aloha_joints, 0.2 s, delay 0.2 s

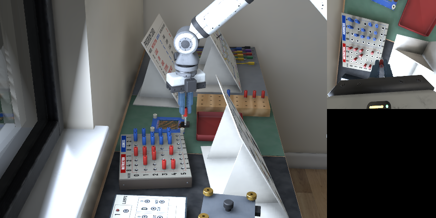R joints 10 36 98 0 46 60, 612 -103 191, 1 -1 -100, -94 -34 0, 12. Torso joints 512. Base. Camera 703 1344 880, -1 -90 -43, -100 2 0
[0.182, 0.627, 1.704, -0.007, 0.803, 1.051, 0.11, 0.512, 0.000, 0.000, 0.000]

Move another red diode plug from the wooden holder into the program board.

[0.029, 0.701, 1.701, -0.002, 0.735, 1.459, 0.00, 0.512, 0.000, 0.000, 0.000]
